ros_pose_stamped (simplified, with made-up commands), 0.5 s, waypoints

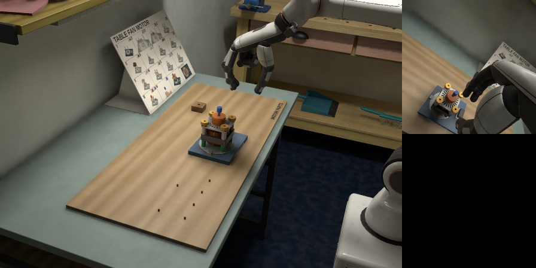R 531 -61 240, 2 0 -100, 100 -2 2, 49, tips 21 31 176, 34 101 178, 9 102 177, -14 57 94, -31 55 85. Base. Camera 213 1103 766, 31 -81 -50, -92 -38 4
pose: {position: {x: 0.5310, y: -0.0607, z: 0.2397}, orientation: {x: 0.714, y: 0.700, z: 0.007, w: 0.005}}
gripper: {position: 0.0494}
thumb: {thumb_x: 0.0213, thumb_y: 0.0312, thumb_z: 0.1762}
index: {index_x: 0.0340, index_y: 0.1015, index_z: 0.1777}
middle: {middle_x: 0.0090, middle_y: 0.1025, middle_z: 0.1774}
ring: {ring_x: -0.0138, ring_y: 0.0574, ring_z: 0.0939}
little: {little_x: -0.0305, little_y: 0.0552, little_z: 0.0846}
base: {forward: 0.0000, left: 0.0000, turn_left: 0.000}

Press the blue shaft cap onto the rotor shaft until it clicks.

pose: {position: {x: 0.5281, y: -0.0615, z: 0.2399}, orientation: {x: 0.713, y: 0.701, z: 0.002, w: 0.001}}
gripper: {position: 0.0497}
thumb: {thumb_x: 0.0214, thumb_y: 0.0311, thumb_z: 0.1762}
index: {index_x: 0.0340, index_y: 0.1016, index_z: 0.1777}
middle: {middle_x: 0.0089, middle_y: 0.1026, middle_z: 0.1774}
ring: {ring_x: -0.0138, ring_y: 0.0574, ring_z: 0.0941}
little: {little_x: -0.0302, little_y: 0.0553, little_z: 0.0844}
base: {forward: 0.0000, left: -0.0001, turn_left: 0.000}
